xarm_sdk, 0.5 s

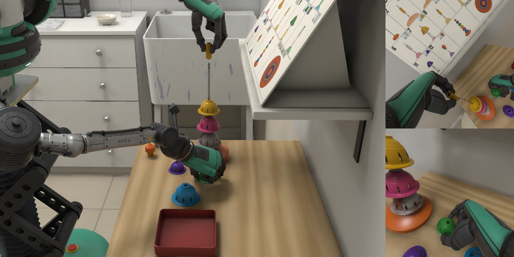R 585 -111 15, 0 43 -90, 100 0 0, 27, tips 15 18 124, 15 75 125, 7 45 62, -10 43 56, -22 42 51. L 585 10 329, 2 4 -100, -96 27 -1, 8, tips 15 -35 125, 23 -59 126, 6 -57 125, -10 -43 56, -22 -41 51. Base. Camera 590 -1102 653, -4 89 -45, 100 4 -1
right.set_servo_cartesian([584.9, -110.6, 14.9, 180.0, -25.5, 89.9])
right.set_gripper_position(240)
right.move_thumb(15.2, 18.0, 124.2)
right.move_index(15.1, 75.2, 125.1)
right.move_middle(6.6, 45.1, 62.5)
right.move_ring(-10.4, 42.8, 55.9)
right.move_little(-21.9, 41.6, 51.3)
left.set_servo_cartesian([585.4, 10.4, 328.8, -179.6, 2.5, -105.6])
left.set_gripper_position(69)
left.move_thumb(15.3, -35.4, 124.5)
left.move_index(23.4, -59.2, 125.5)
left.move_middle(6.2, -57.2, 125.2)
left.move_ring(-10.0, -43.1, 55.7)
left.move_little(-21.7, -41.5, 51.0)
base.move(0.0, 0.0, 0.0)

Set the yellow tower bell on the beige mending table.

right.set_servo_cartesian([585.9, -106.6, 61.5, 180.0, -25.5, 89.9])
right.set_gripper_position(348)
right.move_thumb(15.2, 10.0, 124.2)
right.move_index(15.0, 84.1, 125.1)
right.move_middle(6.6, 43.4, 72.9)
right.move_ring(-10.3, 40.7, 64.2)
right.move_little(-21.0, 39.4, 56.7)
left.set_servo_cartesian([554.7, 37.7, 309.8, -179.6, 0.2, -102.9])
left.set_gripper_position(0)
left.move_thumb(15.7, -46.2, 120.5)
left.move_index(23.0, -53.4, 123.7)
left.move_middle(5.9, -52.5, 122.8)
left.move_ring(-10.3, -42.6, 55.8)
left.move_little(-21.2, -41.1, 51.4)
base.move(-0.1, 0.1, 0.0)
